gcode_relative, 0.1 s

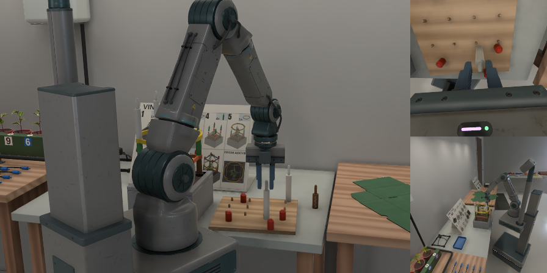R 484 45 861, 1 0 -100, 57 -82 0, 24. Base. Camera -651 -845 1367, 69 69 -24, 70 -71 -3

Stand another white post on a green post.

G91 G1 X0.1 Y0.0 Z-1.1
